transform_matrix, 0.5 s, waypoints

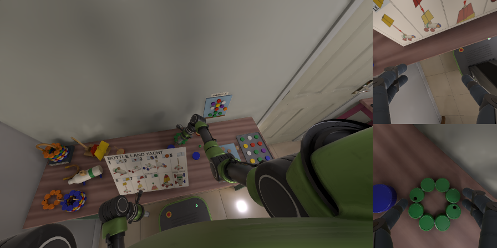R 581 -107 874, 34 28 -90, 70 -71 5, 100, tips 0 -59 145, 12 58 146, -12 58 146. L 194 222 960, 17 23 -96, -49 -82 -29, 100, tips 0 59 145, 12 -58 147, -12 -58 146. Base. Camera 100 -19 1783, 53 -15 -83, -27 -96 0
right matrix: 0.621 0.705 0.343 0.581 0.647 -0.708 0.284 -0.107 0.443 0.046 -0.895 0.874; gripper: 0.100; thumb: 0.000 -0.059 0.145; index: 0.012 0.058 0.146; middle: -0.012 0.058 0.146
left matrix: 0.855 -0.489 0.172 0.194 -0.517 -0.823 0.233 0.222 0.028 -0.289 -0.957 0.960; gripper: 0.100; thumb: 0.000 0.059 0.145; index: 0.012 -0.058 0.147; middle: -0.012 -0.058 0.146
base: 0.000 0.000 0.000

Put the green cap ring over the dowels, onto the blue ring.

right matrix: 0.620 0.705 0.345 0.582 0.647 -0.708 0.283 -0.106 0.444 0.048 -0.895 0.868; gripper: 0.079; thumb: 0.000 -0.047 0.145; index: 0.012 0.045 0.146; middle: -0.012 0.045 0.146
left index: 0.012 -0.059 0.146
